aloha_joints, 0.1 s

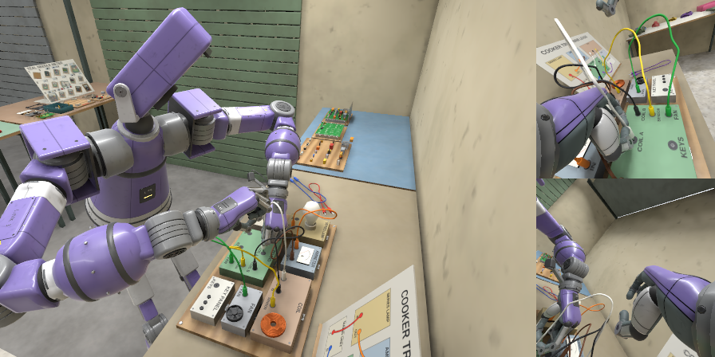R joints 100 42 -69 111 118 -25 -37, 471 79 274, 11 71 -70, 11 69 72, 13, tips 18 27 107, 17 67 108, 6 43 74, -10 40 66. L joints 98 82 -90 133 75 -36 22, 386 172 76, -12 -24 -96, -81 58 -5, 0, tips 17 -36 106, 20 -52 109, 7 -45 63, -10 -43 56. Torso joints 401. Base. Camera 868 -306 694, -60 62 -50, 71 70 1
[1.715, 1.423, -1.567, 2.318, 1.305, -0.621, 0.380, 0.00, 0.017, -0.036, 0.106, 0.020, -0.052, 0.109, 0.007, -0.045, 0.063, -0.010, -0.043, 0.056, 1.743, 0.727, -1.212, 1.943, 2.060, -0.429, -0.654, 0.14, 0.018, 0.027, 0.107, 0.017, 0.067, 0.108, 0.006, 0.043, 0.074, -0.010, 0.040, 0.066, 0.401, 0.000, 0.000, 0.000]

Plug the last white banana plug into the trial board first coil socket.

[1.710, 1.419, -1.570, 2.316, 1.290, -0.621, 0.388, 0.00, 0.019, -0.046, 0.101, 0.021, -0.041, 0.101, 0.007, -0.045, 0.063, -0.010, -0.042, 0.056, 1.743, 0.728, -1.212, 1.943, 2.060, -0.429, -0.654, 0.14, 0.018, 0.027, 0.107, 0.017, 0.067, 0.108, 0.006, 0.043, 0.074, -0.010, 0.040, 0.066, 0.401, 0.000, 0.000, 0.000]
